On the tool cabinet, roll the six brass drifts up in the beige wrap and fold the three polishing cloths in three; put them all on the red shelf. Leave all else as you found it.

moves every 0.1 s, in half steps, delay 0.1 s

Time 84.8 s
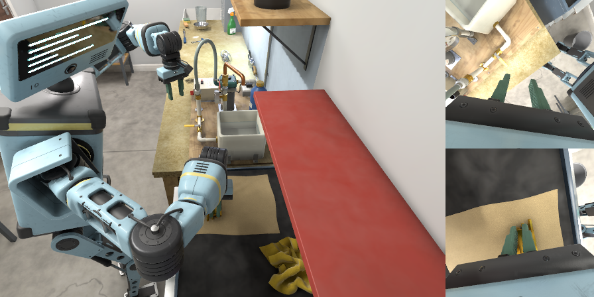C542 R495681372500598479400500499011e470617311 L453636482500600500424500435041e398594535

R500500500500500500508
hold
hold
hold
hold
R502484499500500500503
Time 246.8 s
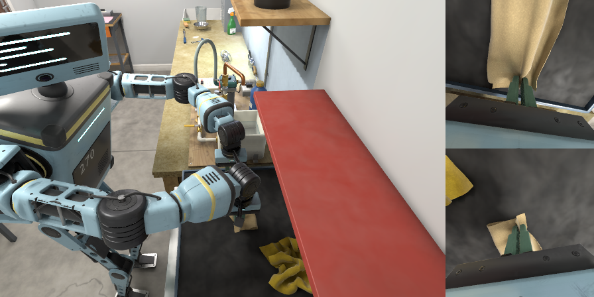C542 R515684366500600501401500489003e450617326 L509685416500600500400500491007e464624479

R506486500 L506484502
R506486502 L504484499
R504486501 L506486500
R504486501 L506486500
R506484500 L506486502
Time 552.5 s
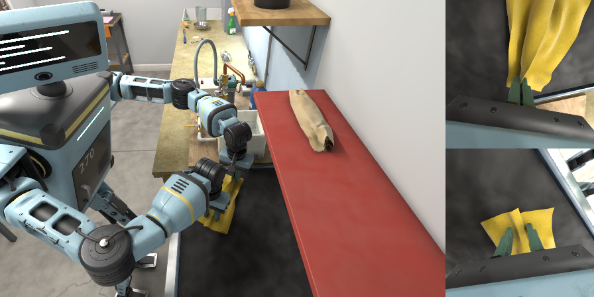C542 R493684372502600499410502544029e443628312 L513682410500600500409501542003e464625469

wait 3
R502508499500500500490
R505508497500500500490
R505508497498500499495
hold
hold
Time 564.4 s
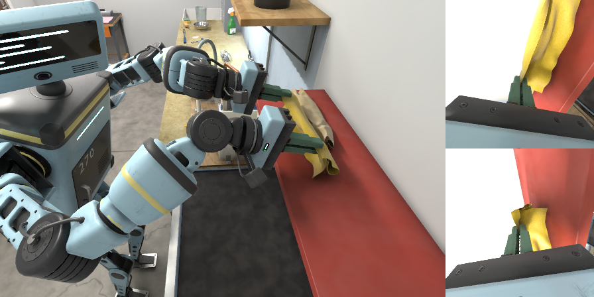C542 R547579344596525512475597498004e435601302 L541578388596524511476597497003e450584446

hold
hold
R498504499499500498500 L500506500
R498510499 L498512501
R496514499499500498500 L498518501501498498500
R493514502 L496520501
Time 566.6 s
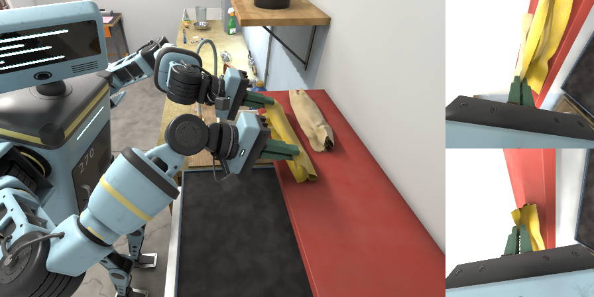C542 R535583344595530511470595496004e429602295 L530583388595530511470595496003e451581453

R469498506499502512500 L472500505498500514500
R469500506498502514500 L471498507498502514500
R469500508498502514500 L471500509498502514500
R468500510498500514500 L470502511498502514500
R470504511498500516500 L472504511498500514500e496486514
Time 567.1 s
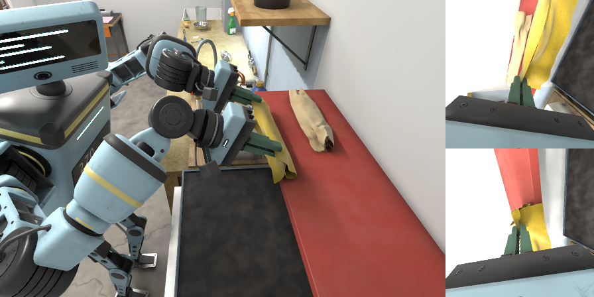C542 R526583346590542509458591495004e428599294 L522583390590542509458591496003e451579457

R472504513498502516500 L474504512500500515500
R473508516500502516500 L475508516500502516500
R476514519499502518500 L480514520497502518500
R485518519499502520500 L489518520499502520500
R493524519499504520500 L499522518498502522500
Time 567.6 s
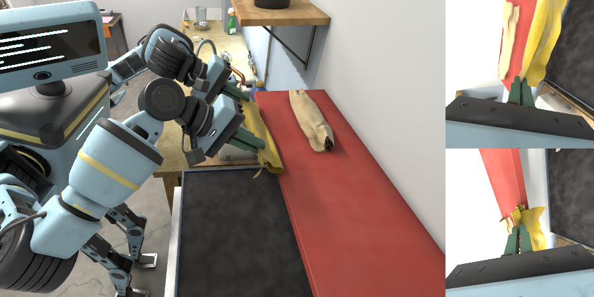C542 R520586350582556507444583495004e429595297 L516586394583556507444583495003e451577461

R507524514497504518500 L511522513497502518500
R518516509499502512500 L522518510499502512500
R526510505500500508500 L528510505500502508500
R529506501 L529506501
R531502500499500502500 L529502501499500502500
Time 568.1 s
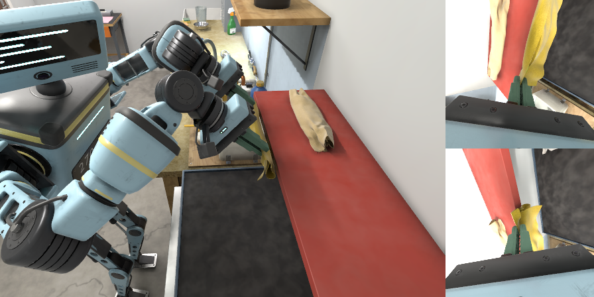C542 R525590353576565505435576495004e434593304 L522590397576565505435576495003e453580461

R531502502499500502500 L531502502499500502500
R532502502 L532502502499500502500
R532504502499500502500 L531502502
R531504502 L531502502
R529502501 L531504502499500502500
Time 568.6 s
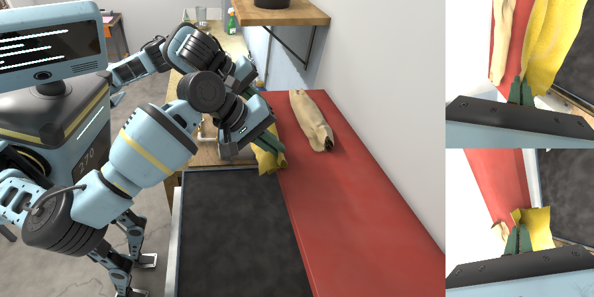C542 R533591353575566505434575495004e438593310 L530591397575566505434575495003e453582457

R526502503 L527504501
R522502502500500500500 L522502502
R518502501 L518500503
R513502499 L512500501
R506502502 L506500500
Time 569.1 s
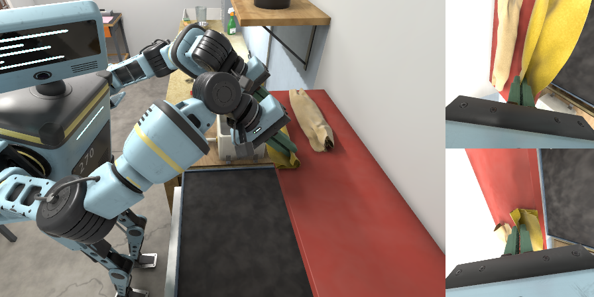C542 R538591354575566505434575495004e440592315 L535591398574567505433574495003e452584453

R502502501
hold
hold
R504502499499500502500 L504500501
R508502500
R510502501501500502500 L506500500502498501500
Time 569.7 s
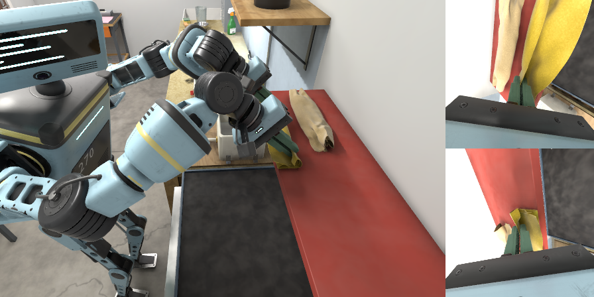C542 R539591354574567505433574495004e441592316 L536591398574567505434575495003e452584452

R510504501 L508500500
R510504501 L508500500
R513504499500498500500 L510500503
R512504501 L510500501499498502500
R510504501 L506500500
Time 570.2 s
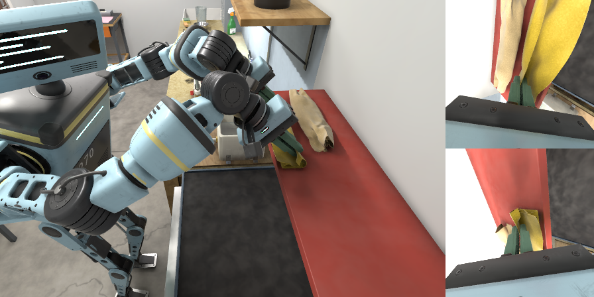C542 R542591354574567506433574495004e442592319 L539591398574567506433574495003e451584447

R508504500 L504500499
R508504500 L504500501
hold
L502500499
hold
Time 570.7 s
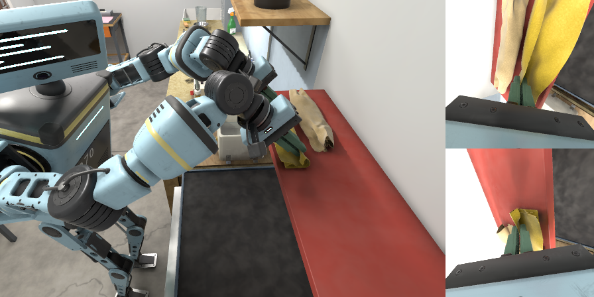C542 R543591354574567506433574495004e442592320 L539591398574567506433574494003e450584446

hold
hold
R502500501
hold
hold
hold
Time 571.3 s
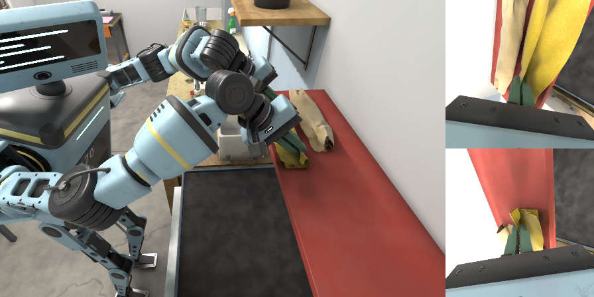C542 R543591354574567506433574495004e442592320 L539591398574567506433574494003e450584446

R500502500500500500512 L500500500500500500515
L500500500500500500514
hold
L500502500500500500497
R501506498 L502502501500500500492
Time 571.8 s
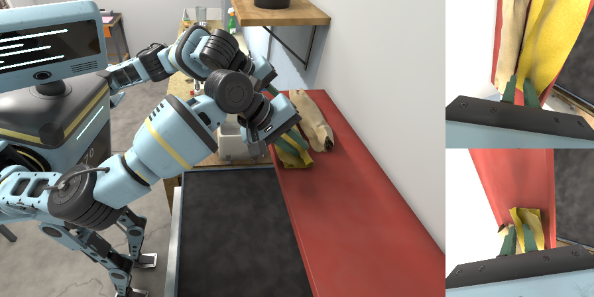C542 R543590354574567506434575495015e442591320 L539591398574567506433574494014e450584446

hold
L500500500500500500509
hold
hold
R505508497 L506500502
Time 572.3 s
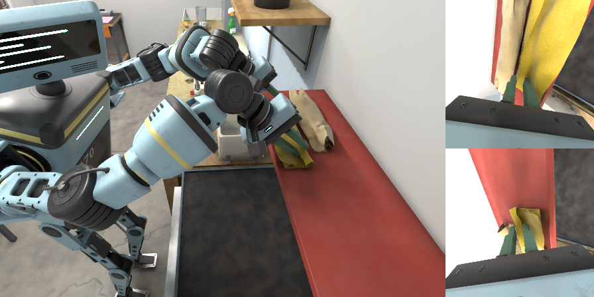C542 R543590354574567506434575495015e442592320 L539591398574567506433574494016e450584447

R512508495 L512498503
R517508492500498500500 L515498504501500498500
R521508491 L518498509
R523508485 L517500515501498498500
R519508482500500500500 L514500518
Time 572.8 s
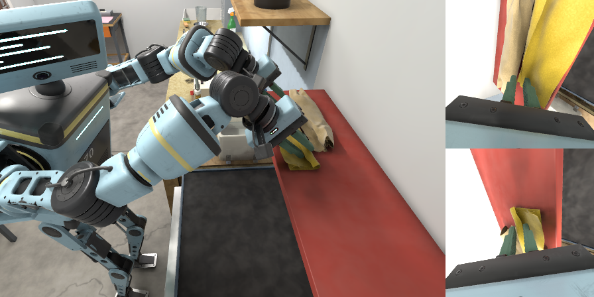C542 R547590352575566507434575494016e443591323 L542590400575566507434575494016e450585445

R514508477 L509500521501500498500
R511508474500500500500 L505500522
R508508471 L503500521
R508508471 L503500521
R506508470 L500500523
